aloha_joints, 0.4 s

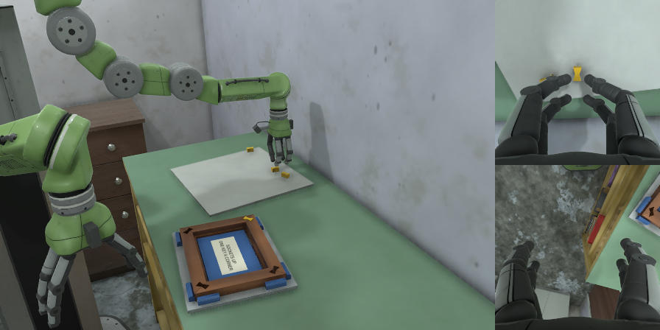R joints -13 33 49 25 129 136 52, 632 -65 205, 0 0 -100, 0 100 0, 126, tips 18 -74 147, 18 74 147, -18 74 147, -18 -74 147. L joints 69 38 28 20 32 -103 -63, 284 735 51, 0 0 -100, -90 43 0, 19, tips 19 17 147, 18 -17 147, -18 -17 147, -18 17 147. Torso joints 778. Base. Camera 1204 -241 653, -68 61 -42, 69 73 -5
[1.212, 0.658, 0.485, 0.349, 0.566, -1.798, -1.099, 0.15, 0.019, 0.017, 0.147, 0.018, -0.017, 0.147, -0.018, -0.017, 0.147, -0.018, 0.017, 0.147, -0.232, 0.569, 0.861, 0.432, 2.254, 2.369, 0.916, 1.00, 0.018, -0.074, 0.147, 0.018, 0.074, 0.147, -0.018, 0.074, 0.147, -0.018, -0.074, 0.147, 0.778, 0.000, 0.000, 0.000]

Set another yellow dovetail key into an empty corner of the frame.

[1.211, 0.708, 0.389, 0.336, 0.531, -1.719, -1.133, 0.11, 0.019, 0.013, 0.147, 0.018, -0.014, 0.147, -0.018, -0.014, 0.147, -0.018, 0.014, 0.147, -0.232, 0.569, 0.861, 0.432, 2.255, 2.368, 0.916, 1.00, 0.018, -0.074, 0.147, 0.018, 0.074, 0.147, -0.018, 0.074, 0.147, -0.018, -0.074, 0.147, 0.778, 0.000, 0.000, 0.000]
